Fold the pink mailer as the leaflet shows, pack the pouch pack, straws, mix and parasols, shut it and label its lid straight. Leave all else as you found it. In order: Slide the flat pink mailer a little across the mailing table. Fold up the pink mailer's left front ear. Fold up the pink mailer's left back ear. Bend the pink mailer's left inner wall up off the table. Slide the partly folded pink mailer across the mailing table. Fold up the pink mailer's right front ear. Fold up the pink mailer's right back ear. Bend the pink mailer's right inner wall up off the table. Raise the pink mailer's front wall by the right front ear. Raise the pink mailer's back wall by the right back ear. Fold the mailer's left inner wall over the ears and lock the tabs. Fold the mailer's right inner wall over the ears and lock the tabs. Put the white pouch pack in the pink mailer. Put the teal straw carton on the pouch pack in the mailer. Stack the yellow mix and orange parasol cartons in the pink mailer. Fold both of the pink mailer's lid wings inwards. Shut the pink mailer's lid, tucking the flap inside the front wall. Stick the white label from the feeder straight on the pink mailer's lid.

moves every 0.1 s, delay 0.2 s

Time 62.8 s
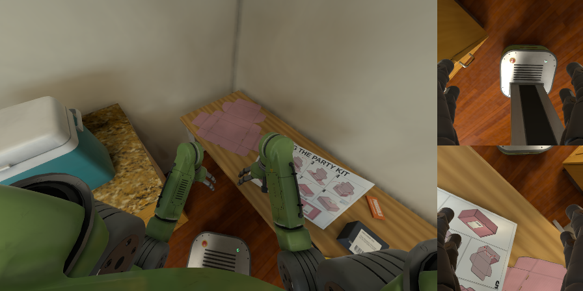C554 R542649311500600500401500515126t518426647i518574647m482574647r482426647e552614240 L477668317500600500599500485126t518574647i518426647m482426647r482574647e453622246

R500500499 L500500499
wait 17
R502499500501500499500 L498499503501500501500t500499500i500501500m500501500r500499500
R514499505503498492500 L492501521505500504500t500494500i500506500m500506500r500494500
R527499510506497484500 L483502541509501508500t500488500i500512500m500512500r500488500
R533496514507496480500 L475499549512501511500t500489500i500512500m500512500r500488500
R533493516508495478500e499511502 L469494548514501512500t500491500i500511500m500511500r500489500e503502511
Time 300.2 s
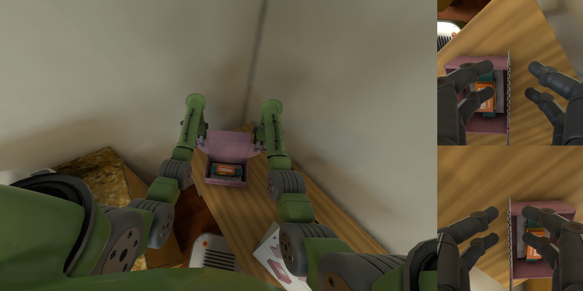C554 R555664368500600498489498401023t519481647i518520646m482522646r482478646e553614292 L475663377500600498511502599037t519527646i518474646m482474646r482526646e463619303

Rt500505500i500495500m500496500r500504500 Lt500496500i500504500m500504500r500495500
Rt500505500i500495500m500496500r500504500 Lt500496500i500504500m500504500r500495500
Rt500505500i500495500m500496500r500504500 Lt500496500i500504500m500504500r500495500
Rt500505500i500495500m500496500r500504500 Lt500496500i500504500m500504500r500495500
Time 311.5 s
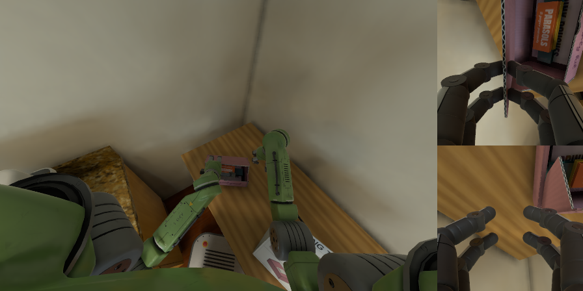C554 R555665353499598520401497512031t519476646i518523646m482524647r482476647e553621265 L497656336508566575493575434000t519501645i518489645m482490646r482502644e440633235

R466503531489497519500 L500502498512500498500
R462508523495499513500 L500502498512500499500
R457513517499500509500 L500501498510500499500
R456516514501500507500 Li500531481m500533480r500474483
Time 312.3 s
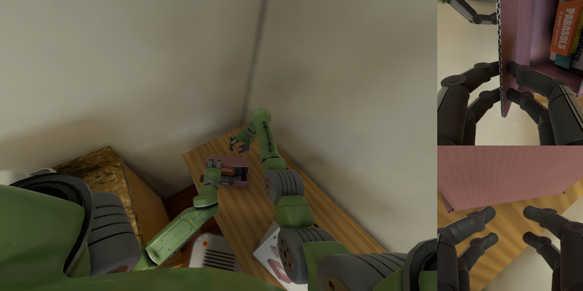C554 R521673373463593503408463510031t519476646i518523646m482524647r482476647e549610294 L497657336509549587494587452000t519501645i518488645m482489646r482502643e433634232

R466514509502501504500
R483508503501500502500
R495503499
hold
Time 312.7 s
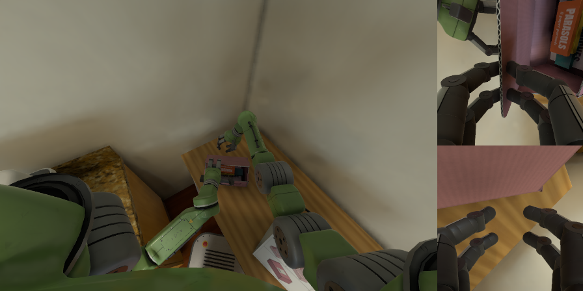C554 R507678377459591504410458510031t519476646i518523646m482524647r482476647e544609298 L497656336509549587494587452000t519501645i518488645m482489646r482502643e433634232

Li500532480m500533479r500475484
hold
hold
L500499498
hold
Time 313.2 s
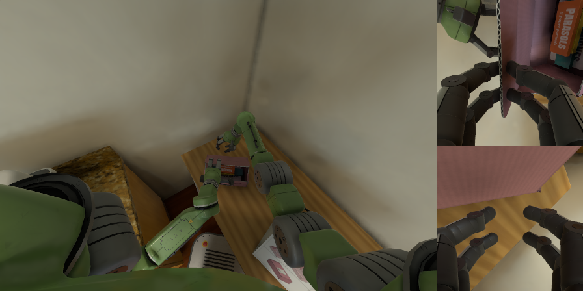C554 R507678377458591504410458510031t519476646i518523646m482524647r482476647e544609298 L497656336509549587494587452000t519501645i518488645m482489646r482502643e433634232

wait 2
R497508499t500504500i500496501m500495500r500505500 L498502497504499499500t499482489i500527484m500529483r500480488
R495517500500499500500 L496505496508499498500t499485491i500524487m500525486r500484491
R496518499t500504500i500496500m500495500r500505500 L496505497510499499500t500487493i500521489m500523488r500487494
R499515499t500504500i500494500m500495500r500505500 L498504498510500499500t500488493i500519490m500521489r500489495
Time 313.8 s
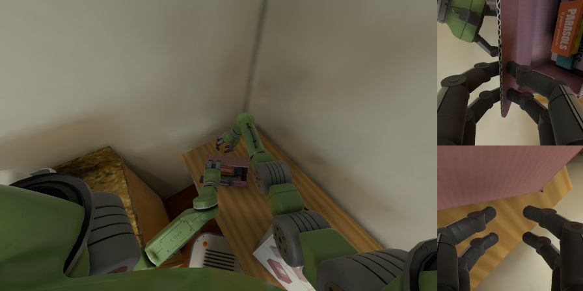C554 R505682377458591504410458509026t519479646i518521647m482521647r482479647e543610299 L496657335509544589495590456000t519501645i518488646m482489646r482502643e430634231

R500513498t500504500i500494500m500495500r500505500 L500503498510500499500t500489494i500518491m500520490r500490496
R500510499t500504500m500495500r500505500 L500502498509500498500t500490495i500517492m500519491r500491497
R500507498t500504500i500494500m500494500r500505500 L500502499508500498500r500492497
R500504496t500504501i500494500m500494500r500505500 L501502499508500499500t500491495i500517492m500518491r500493497
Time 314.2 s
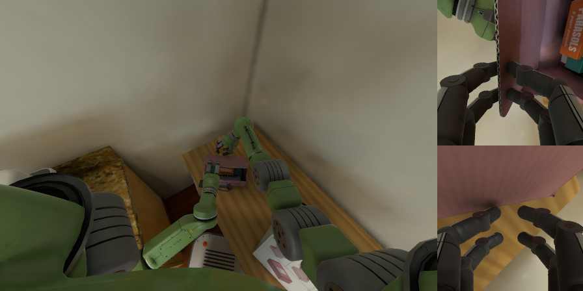C554 R505688377458591504410458509015t519484646i518515647m482516647r482484647e543610301 L496658335509531595497595469000t519501645i518487646m482488646r482502644e427635231

Rt500503501i500494500m500494500r500505500 L501503498509500499500i500517492
R499503496t500504501i500494500m500494500r500505500 L501503498510500499500t500491496i500516492r500494497
Rt500505500i500494500m500494500r500505500 L501504498510500499500r500494498
R500502496t501504501m500495500r500505500 L500505498511500498500t500492496
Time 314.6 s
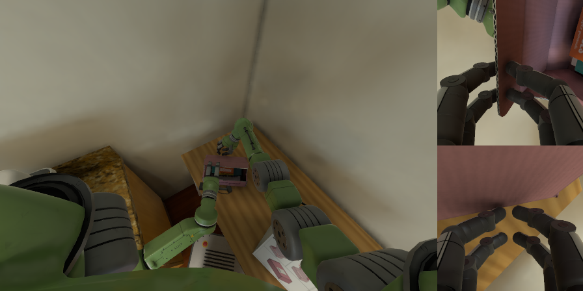C554 R505688377458591504410458509003t518490646i518509647m482509647r482490647e542611300 L496659334509519598498598481000t519501645i518487646m482488647r482502644e426636232

Rt501504500r500505499 L500507497513501498500
Rt501503499i500494498m500494498r500505498 L500508497514501498500r500495498
Rt501507497i500488495m500488495r500511495 L500509498516500498500
Rt501511495i500482491m500483491r500517492 L501509498515500498500
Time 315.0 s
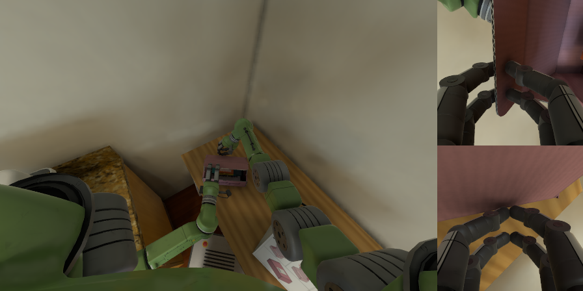C554 R505689377458591504410458509000t518493647i518507648m482506648r482493647e542611300 L495661333510501599500600499000t519501645i518486646m482487647r482502643e426638233

Rt501512494i500481490m500482490r500518491 L501507498510501499500r500496500
Rt501505498i500491496m500491496r500509497 Lt500494498
Rt501502498i500494497m500495497r500506497 L501501501501500500500
Ri500495497r500505497
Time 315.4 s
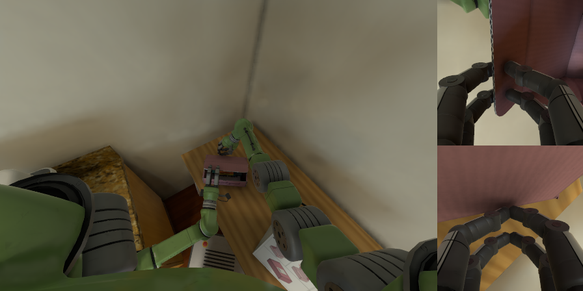C554 R505689377458591504410458509000t518494646i518505647m482505647r482494647e543611300 L496663333510486599501599514000t519500644i518485646m482486647r482502643e428641235

Rm500495497 L501501501501500500500
R500502498t501502499r500505498 L501505500505500499500
Rr500505498 L501509500509500499500
Rt501505497i500489495m500490495r500510495 L501511500509500499500
Rt501509495i500484491m500484491r500516491 L501512501506500499500
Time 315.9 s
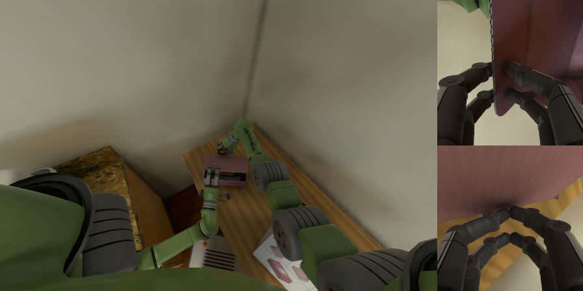C554 R505689377458591504410458509000t518494646i518506647m482505647r482493646e543611301 L496664333510481598502598518000t519500645i518485646m482486647r482502644e431642236

Ri500484491 L501514502i500519491
R500502497t500502499i500494497m500494497r500506497 L501514503
Rt501500500i500497499m500497499r500503499 L501514504
R500502497r500503499 L501513505
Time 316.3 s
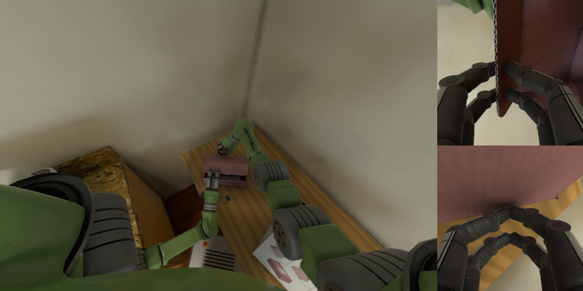C554 R505689377458591505410458509000t518494645i518505646m482505646r482494646e542611301 L496669332510474596502597526000t519501645i518487646m482487646r482501644e434644238

Rt501501499i500494497m500494497r500505497 L501512507
Rt501505497i500488494m500488494r500512494 L501511508t500491495i500515493r500495497
Rt501507496i500485492m500485492r500515492 L501510508499500500500
Rm500486492r500514493 L501508507498500500500i500513495r500493497
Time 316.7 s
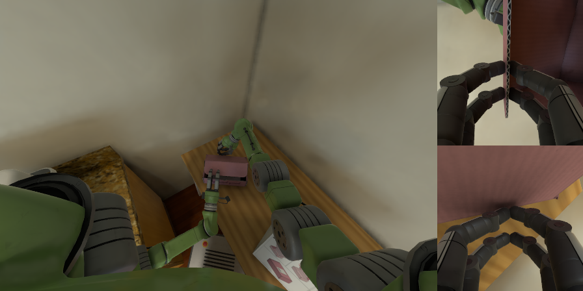C554 R505689377458591504410458509000t518494644i518506646m482505646r482493646e543611301 L496674334510474596502596526000t519503646i518489645m482489645r482503645e438646239

Rt501500500i500495498m500495498r500505498 L501505504
Rt500492502i500504501m500505501r500495501 L501503502i500511495m500516493r500491495
Rt500494502i500504502m500504501r500497501
hold
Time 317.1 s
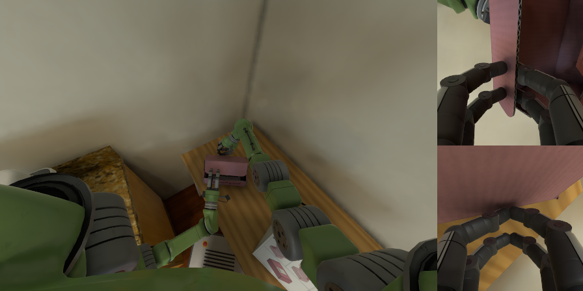C554 R505689377458591505410458509000t518494644i518506646m482505646r482493645e543611300 L496676336509474596502597526000t519504647i518489644m482489645r482505646e440646240

Rt501495502i500500501m500500501 Lt500490495i500510496m500514494r500492496
R502502497500499500500t501496502m500499500 L501502498496500500500t500496498i500504499m500506498r500497499
R501501497500498500500t501497502i500498499m500498500r500501500 L502503494493499500500t500501500i500500501m500500501r500501500
Rt501494502i500498499m500499499r500499500 L503505495489498500500i500499500m500499500r500501500
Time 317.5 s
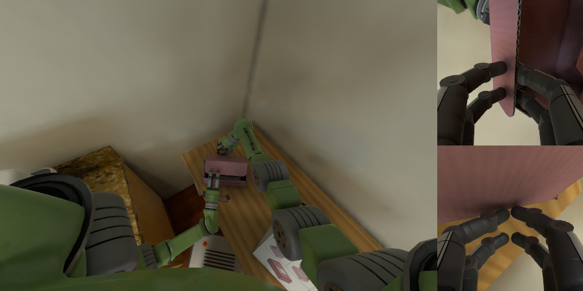C554 R505689377458591505410458509000t517493644i518509648m482509647r482491646e543611300 L496676336509475596502597525000t519504647i518489644m482488645r482505646e439646240

R501500496t501499500i500491495m500493496r500506497 L502507500487499501500t500502500i500498500m500498500r500502500
R501499494t501504498i500485493m500487493r500512494 L502508503486500501500t500502500i500499499m500499499r500502500
R501497493t501506498i500484492m500486493r500515493 L501507504485500501500t500505499i500498499m500498499r500505500
R500496492r500513494 L501505505484500502500t500514499i500491500m500492500r500513500
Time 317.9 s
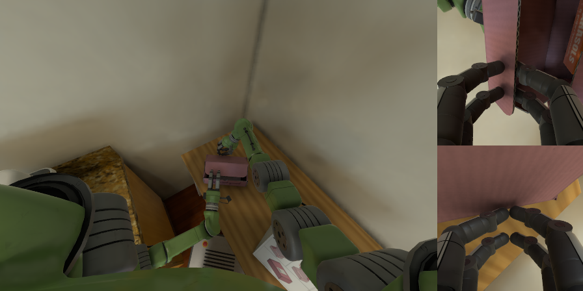C554 R505688376458591504410458507000t518492644i518505646m482505645r482492645e543612299 L497679335508490599501599510008t519507647i518484646m482483646r482507646e435644239

R499495491t501500500i500494497m500495498r500505498 L501504505483500502500t500516498i500488500m500489500r500516499
R499495491t500497501i500499500m500499500r500499500 L501503504482500501500i500487501m500489501r500515499
R500495490m500500499 L501501502481500501500t500504500i500490501m500492500r500507500
R500496489t501500500i500495498m500495498r500505498 L500500500480500502500t500498500i500493500r500500501
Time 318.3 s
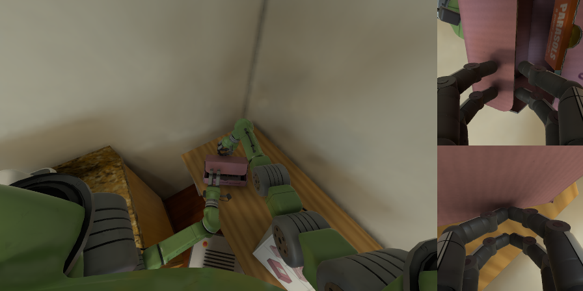C554 R505686374458591505410458507000t518492644i518504645m482505645r482493645e543613296 L497682337508512599499599488033t519522646i518473646m482472646r482520646e432642236

R499497489t501505497i500489493m500489494r500512494 L500500499480500502500i500496500
R499499491t501506497i500487493m500488494r500513494 L501500497480500502500t500498500m500502500
R500502493i500488493 L501501495481500502500i500501501m500503500
R500504494t501504498i500489494 L501503494481500502500i500503502m500505501
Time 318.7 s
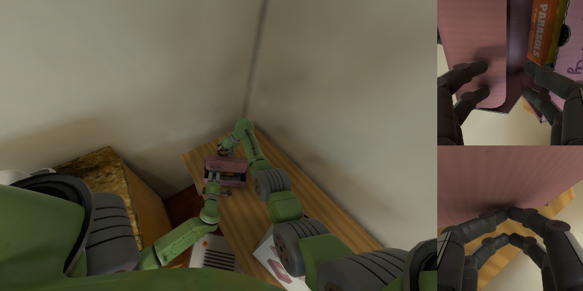C554 R505684371458591505410458507000t517492644i518503645m482504644r482493645e543615293 L496683336507539592497592461042t519523646i518464646m482466646r482523647e432639233

R500505494m500490494r500511494 L500505494482500501500i500505502m500506501
R500505494i500490494 L500506494484500501500i500505501m500506500
R499505494t501503498r500510494 L501507494486500502500i500504501m500506500
R499505493i500490494m500491495r500509495 L501508494490500501500m500506500
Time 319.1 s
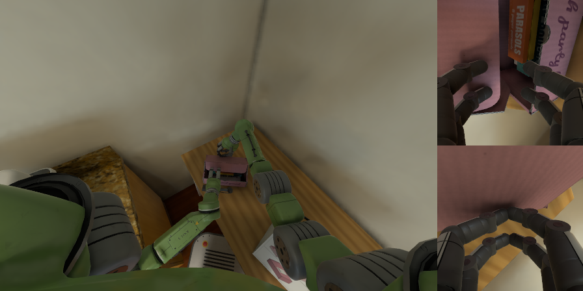C554 R505684370458591504410458507000t517492643i518503645m482504644r482493644e543615292 L496685333506561579495579439038t519522646i518468647m482471647r482522647e435638233

R500506493t501502499i500491495 L500509494494500500500i500501500m500504500
R500506494t501502499 L499511494i500499500
R500505494t501501499m500492495r500509495 L499511494i500498500
Ri500491495r500508495 L500507496
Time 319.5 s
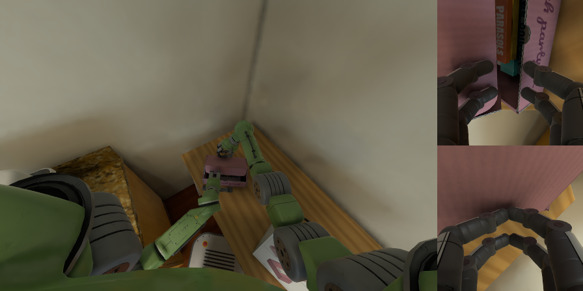C554 R504685370458591504410458507000t517492642i518503644m482504643r482493644e543616291 L496689330506570571495571430033t519522646i518473647m482477647r482522647e436638233

Rt501501499i500492495 Li500496501
R500503496t501500500m500493496
Ri500493496r500507496 Li500495501
hold
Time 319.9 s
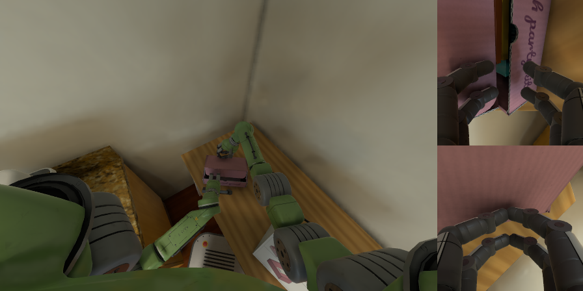C554 R504686369458591504410458507000t518492641i518503643m482504642r482493643e543616291 L496691329506571571495571430033t519522646i518473646m482478647r482522647e436638233

Rm500494496 Li500494501
Rt501500499i500494496 L501500500
Rt501499500r500506497
Rm500494497r500506497 Li500494501
hold
Rm500495497
Rr500505497 Li500494501
Li500493501
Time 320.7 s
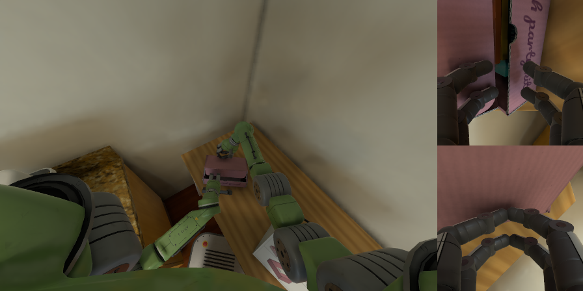C554 R504686369458591504410458507000t518491641i518503642m482505641r482493642e543616291 L496692329506571570495571430035t519522646i518471647m482478647r482522647e436638233

hold
hold
hold
hold
hold
Ri500494497
Li500493501
hold
hold
hold
hold
hold
hold
hold
hold
hold
Li500493501
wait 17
Li500494501
Rt501503498i500489494m500489494r500511494
R501504496t501510493i500479485m500480486r500521486
R500505495t500512492i500477483m500478484r500523484
R500505494t500510494i500479485m500479486r500521486
R500505494t500507498i500483491m500484492r500516492 L501499499
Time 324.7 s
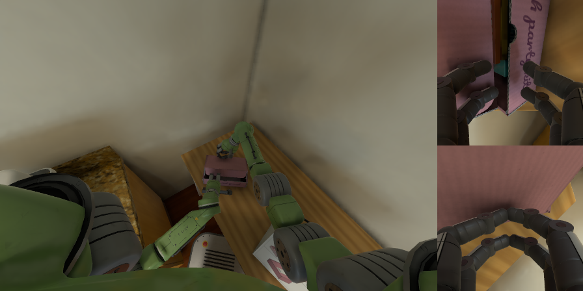C554 R504686369458591504410458507000t518492639i518502641m482504640r482494641e543617291 L496692329506571570494571430036t519522646i518470647m482478647r482522647e436638233

R500506494t501513495i500476485m500476486r500524486
R500507494t501514495i500475484m500475485r500525486 L501500499
R499509493t501515495i500473484m500474485r500527486 L501500499
R499509493i500472483m500474485r500527485 L500499499i500495501
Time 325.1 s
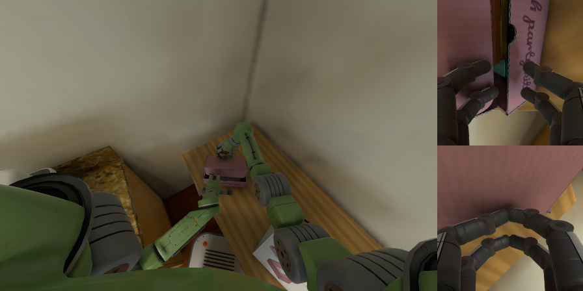C554 R504687369458591504410458507000t518493639i518503642m482503641r482494641e543617291 L496692329506571570495571430036t519522646i518470647m482478647r482522647e436638233

Rt501515494m500473484r500528484
Ri500470482m500472483r500528483 L500499500
Rt501515494i500470481r500529483
Rm500471482
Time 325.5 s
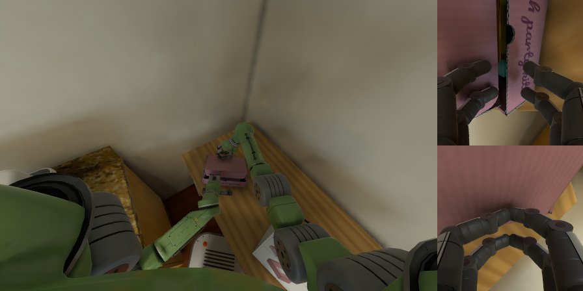C554 R504687369458591504410458507000t518495640i518504643m482503642r482494643e543617291 L496692329506571570494571430036t519522646i518470647m482478647r482522647e435638233

Rt500516493i500469480r500530482
hold
R497509494i500468479
R497510494i500467479m500470481r500531481 L500501501
R498510494 L500503501
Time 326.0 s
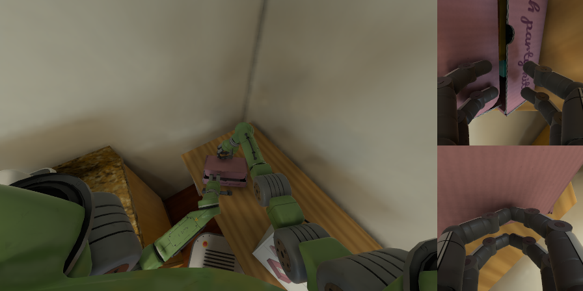C554 R505687369458591504410458507000t518496641i518504644m482503644r482494644e543617291 L496692329506571570494571430035t519522646i518471647m482478647r482522647e435638233

R498511494t501516492 L500503501
R498512493m500470480 L500503501500500500500
L500502501
R497512493 L500502501i500493500
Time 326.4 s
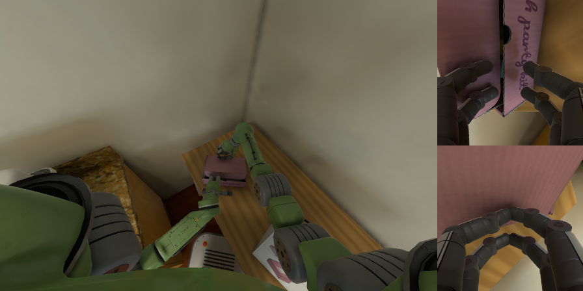C554 R505687369458591504410458507000t518496642i518504645m482503644r482494645e543617291 L496693329506571570494571430034t519522646i518472647m482478647r482522647e435638234

hold
Li500492500
hold
hold
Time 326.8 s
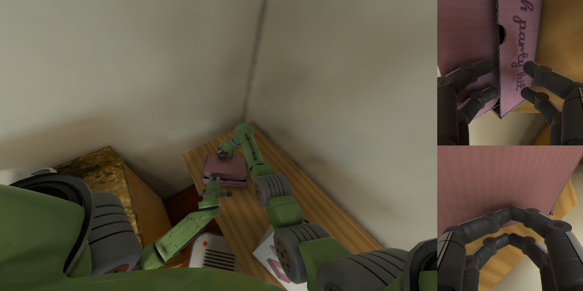C554 R505688369458591504410458507000t518496642i518504645m482503644r482494645e543617291 L496695329506571571494571430034t519522646i518472646m482478647r482522647e435638234

L500497496t500497501i500500501m500504500r500495500
L499493491t500496501i500503501m500505500r500494500
L497480492t500495500i500504501m500505500
L496466496498500500500t500494500i500504501m500505500r500494500
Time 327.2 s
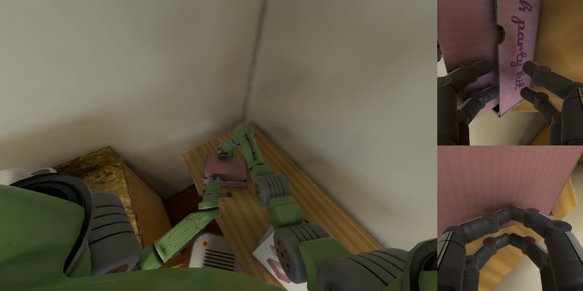C554 R504689368458591504410458507000t518495642i518504645m482503644r482494645e543617291 L496693326506571571494571430030t519520647i518474646m482480647r482519647e433638233

L495458504490500501500t500494500i500506500m500505500r500494500
Rr500531480 L496457514481499502500t500495500i500506500m500505500r500494500
L498466525476500502500t500494500i500506500m500505500r500494500
L500477532477501502500t500494500i500506500m500505500r500494500
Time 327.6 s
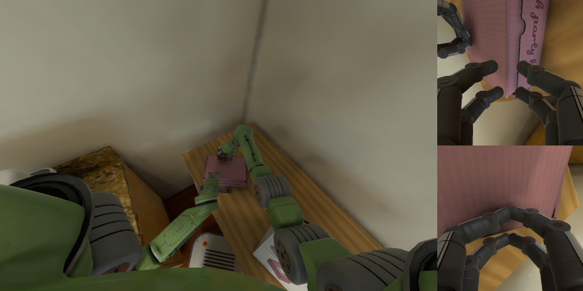C554 R504690367458591504410458507000t518495642i518504645m482503644r482494645e543618290 L494678328505580560494560420017t519513647i518480647m482486647r482513647e440635234

L500490531485501502500t500494500i500506500m500505500r500494500
Ri500467477 L501502524t500494500i500506500m500506500r500495500
L500512512i500506500m500506500
R500501497 L500518502i500506500
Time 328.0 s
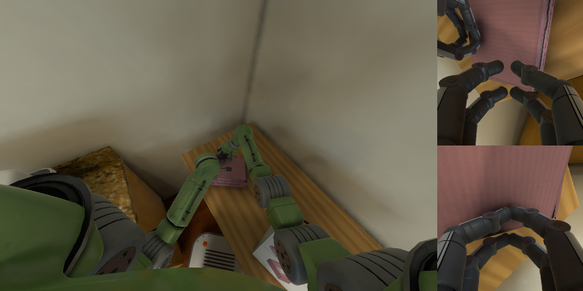C554 R504690367458591504410458507000t518496642i518504645m482503644r482494645e543618290 L493673339504592540492540409004t519506647i518486647m482491647r482506647e454635249

R500491497 L499521496i500507499r500498499
R501480497 L500523495i500504499m500503499r500497499
R506474497500500499500 L500522495t500496498i500506497m500508497r500492497
R511477495500500498500t500518490 L500519496t500498498i500503498m500505497r500495497
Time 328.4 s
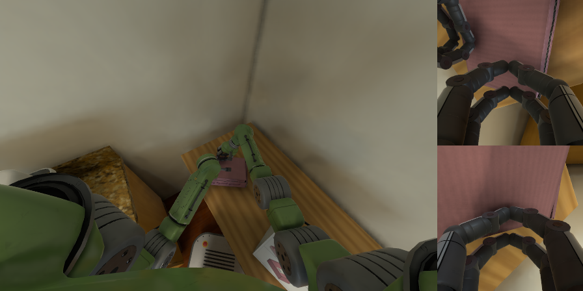C554 R504686366458591504410458507000t518494643i518504645m482503644r482494645e543617288 L494682339503592540492540409000t519505647i518491647m482493648r482507648e454637248

R517483492500500497500 L500515497m500505498r500495498
R522487490499500496500 L500512497t500491495i500514493m500516492r500485492
R525489489499500496500 L500508498t500479488i500530482m500532480r500469480
R526490489499500496500t500515492i500471481m500473483r500527483 L501506499t500476485i500535477m500538474r500464475
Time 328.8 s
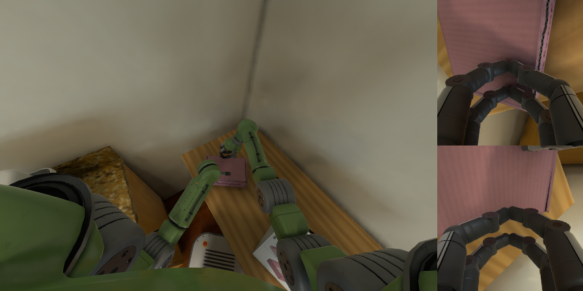C554 R511678364462593504408462508000t518494643i518504645m482503644r482494645e546617285 L493689339503591540492541409000t519504646i518491646m482493647r482505647e453638247

R526490489499499495500t500508496i500480488m500482490r500518490
R526490490499500495500t500501499i500490495m500492496r500509496 L500501499m500536475
R525490489499500495500t500494501i500500499m500502500r500499500 Lr500466476
R523491490499500495500r500499500
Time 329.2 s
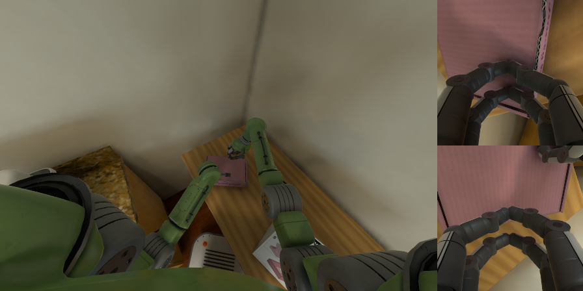C554 R523674360468595503406468508000t518493644i518504645m482504645r482493645e549616281 L494691339503591541492541409000t519502645i518492646m482494647r482504646e453638247

R514494493
R505498497t500503499i500494497m500494497r500506497
Rt500513494i500481489m500481489r500519489e501504500
Rt500521489i500471480m500470480r500530480
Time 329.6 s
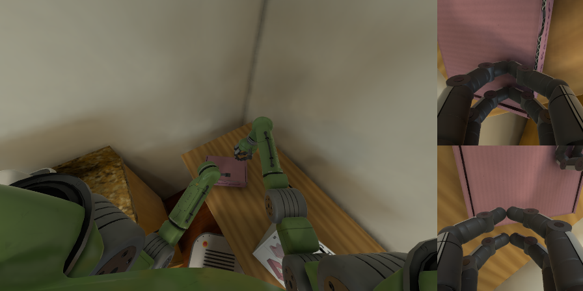C554 R529671357472596502404472508000t518489644i518503644m482506645r482492645e550616279 L493691339503591541492541409000t519502645i518492646m482494647r482504646e452638247

Rt500518490i500476483m500475483r500526483
Rt500510495i500485491m500484491r500516491
Rt500503498i500494497m500494497r500506497
Rt500496501i500504502m500504501r500497501
Ri500504502m500504501r500497501
hold
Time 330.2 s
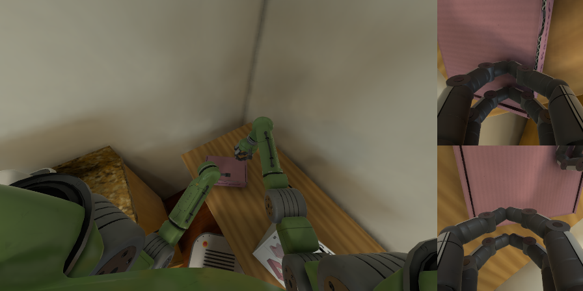C554 R529671357473596502404472508000t518489644i518502644m482505644r482492644e550616279 L493691339503591541492541409000t519502645i518492646m482494647r482504646e452638247

Rt500504498i500494497m500493497r500507497
Rt501515494i500480488m500479489r500521489
Rt501522488i500470479m500469480r500531480
Rt500517491i500477484m500476484r500524485
Rt500509496i500486492m500485492r500515492
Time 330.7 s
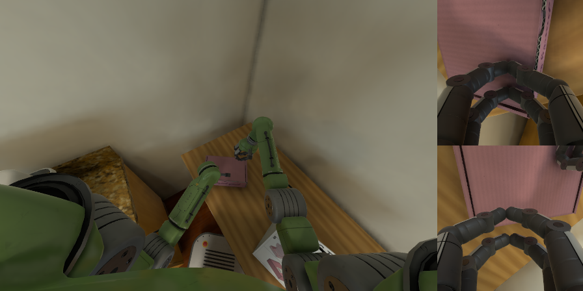C554 R529671357473596502404472508000t518491643i518501643m482504643r482493643e550616279 L493691339503591541492541409000t519502645i518492646m482494647r482504646e452638247

Rt500502499i500495498m500495498r500505498
Rt500496502i500504502m500504502r500497502
Rt500496501r500497501
hold
Rt500504498i500494497m500493497r500507497
Rt500515493i500480488m500479488r500521489
Rt500523488i500470479m500470479r500530480
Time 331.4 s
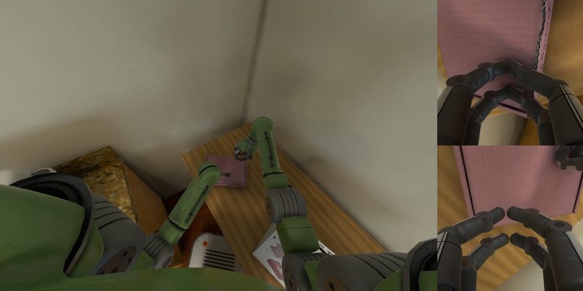C554 R529671357473596502404472508000t518487644i518504645m482506644r482491644e550616279 L493691339503591541492541409000t519502645i518492646m482494647r482504646e452638247

Rt500517491i500477484m500476484r500524485
Rt500509496i500486492m500485492r500514492
Rt500502499i500496498m500495498r500504498
Rt500496502i500504502m500504502r500496502
Rt500496501i500504502
Rr500497501
Rt500504498i500494497m500494497r500507497
Rt500515493i500480488m500479488r500521489
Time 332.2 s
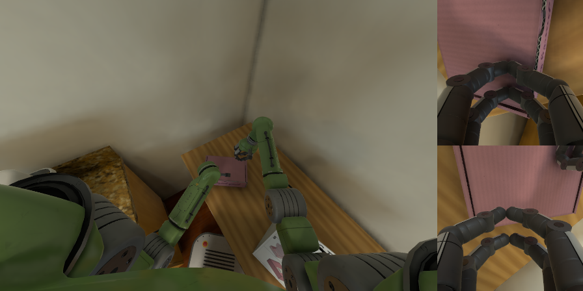C554 R529671357473596502404472508002t518487645i518505645m482507645r482490645e550616279 L493691339503591541492541409000t519502645i518492646m482494647r482504646e452638247

Rt500523488i500470479m500469479r500531480
Rt500519490i500474482m500473482r500527483
Rt500512494i500483489m500482489r500518490
Rt500504498i500492496m500491496r500509496
Rt500497501i500502501m500501501r500499501
Rt500496501i500505502m500504501r500496501
hold
Rt500500501i500501501m500501500r500499500
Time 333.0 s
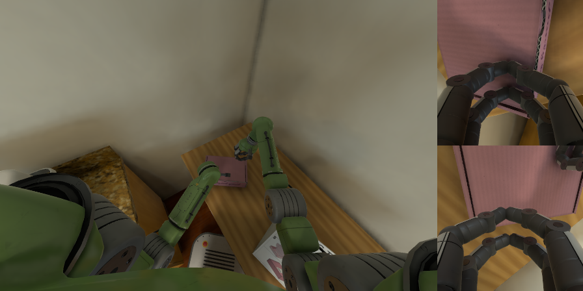C554 R529671357473596502404472508000t518489644i518502644m482505644r482492644e550616279 L493691339503591541492541409000t519502645i518492646m482494647r482504646e452638247

Rt500511496i500485492m500485493r500515493
Rt500521490i500472482m500473483r500527484
Rt500520488i500472480m500472481r500528482
Rt500512493i500482489m500482489r500518490
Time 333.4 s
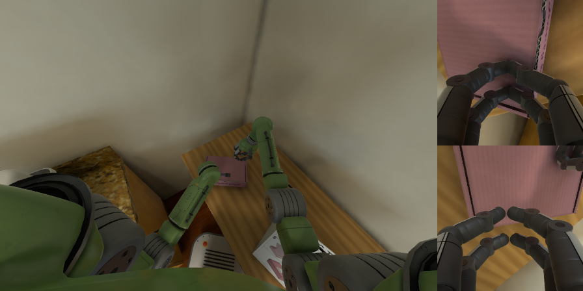C554 R529671357473596502404472508000t518490644i518502643m482504643r482493643e550616279 L493691339503591541492541409000t519502645i518492646m482494647r482504646e452638247

Rt500505497i500492496m500492496r500508496
Rt500498501i500502501m500502501r500498501
Rt500496501i500505502m500504502r500496502
hold
Rt500499500i500501500m500501500r500499500
Rt500511495i500486492m500485492r500515492
Rt500520490i500473483m500473483r500528484
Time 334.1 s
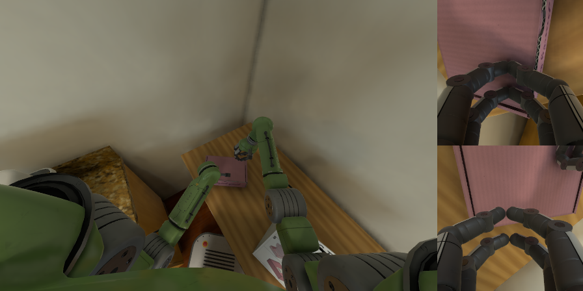C554 R529671357473596502404472508002t518487645i518505644m482507644r482490644e550616279 L493691339503591541492541409000t519502645i518492646m482494647r482504646e452638247

Rt500520489i500473482m500472482r500528482
Rt500512494i500483490m500482490r500518490
Rt500505498i500493497m500492496r500508497
Rt500498501i500503502m500502501r500498501
Rt500496502i500505503m500504502r500496502
Rt500497501
Rt500499500i500502501
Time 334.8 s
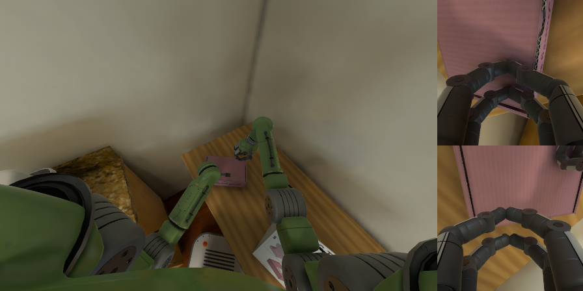C554 R529671357473596502404472508000t518488644i518503644m482506644r482492644e550616279 L493691339503591541492541409000t519502645i518492646m482494647r482504646e452638247

Rt500509497i500489494m500489495r500511495
Rt500518491i500475484m500476485r500524486
Rt500522488i500470479m500470480r500530481
Rt500515493i500479487m500479488r500521488
Rt500507497i500489494m500489495r500511495
